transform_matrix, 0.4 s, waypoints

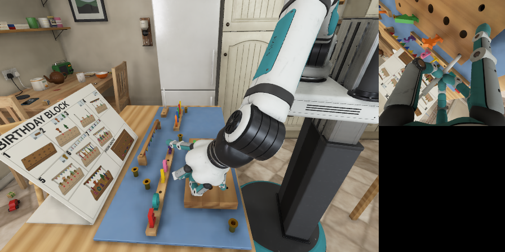R 410 494 121, 51 -32 -80, 26 94 -21, 5, tips 0 -10 133, 98 -32 142, 6 7 131, -7 10 132, -97 -32 142. Base. Camera 311 825 473, 25 -83 -51, -96 -27 -2
matrix: -0.819 0.263 0.510 0.410 0.103 0.942 -0.319 0.494 -0.565 -0.209 -0.798 0.121; gripper: 0.005; thumb: 0.000 -0.010 0.133; index: 0.098 -0.032 0.142; middle: 0.006 0.007 0.131; ring: -0.007 0.010 0.132; little: -0.097 -0.032 0.142
base: 0.000 0.000 0.000

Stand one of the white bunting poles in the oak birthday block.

matrix: -0.819 0.263 0.511 0.411 0.103 0.942 -0.320 0.493 -0.565 -0.209 -0.798 0.120; gripper: 0.000; thumb: -0.001 -0.008 0.131; index: 0.102 -0.033 0.138; middle: 0.004 0.007 0.130; ring: -0.003 0.006 0.128; little: -0.102 -0.033 0.138
